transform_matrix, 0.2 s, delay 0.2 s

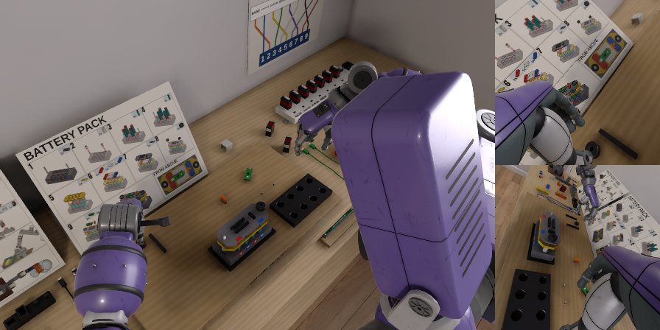R 485 -303 184, 0 0 -100, 47 88 0, 39, tips 15 10 124, 15 84 125, 6 43 74, -10 40 66. L 646 145 85, 0 0 -100, -90 44 0, 34, tips 15 -22 124, 23 -71 125, 6 -72 126, -10 -41 66. Base. Camera 108 333 889, 47 -49 -73, -70 -71 3
right matrix: -0.883 0.470 -0.001 0.485 0.470 0.883 -0.002 -0.303 0.000 -0.002 -1.000 0.184; gripper: 0.039; thumb: 0.015 0.010 0.124; index: 0.015 0.084 0.125; middle: 0.006 0.043 0.074; ring: -0.010 0.040 0.066
left matrix: -0.444 -0.896 -0.002 0.646 -0.896 0.444 0.001 0.145 0.000 0.003 -1.000 0.085; gripper: 0.034; thumb: 0.015 -0.022 0.124; index: 0.023 -0.071 0.125; middle: 0.006 -0.072 0.126; ring: -0.010 -0.041 0.066
base: 0.000 0.000 0.000

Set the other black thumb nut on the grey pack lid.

right middle: 0.006 0.044 0.074
left matrix: -0.411 -0.911 -0.001 0.649 -0.911 0.411 0.002 0.150 -0.002 0.002 -1.000 0.083; gripper: 0.035
